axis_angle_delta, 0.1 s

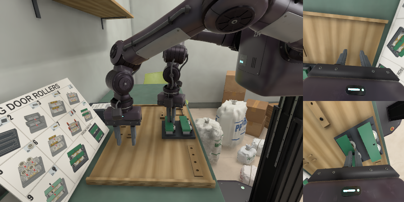R 424 0 887, 0 0 -100, -93 37 0, 8. L 585 185 904, 0 0 -100, 100 1 0, 40. Base. Camera 459 624 1221, 7 -93 -36, -100 -7 -4

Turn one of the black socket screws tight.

right position: 0.1 0.0 -0.1; rotation: 0.00 0.00 -1.00 27.0; gripper: 0.0
left position: 0.1 0.0 -0.1; rotation: 0.93 0.21 -0.30 0.1
base: 0.0 0.0 0.0
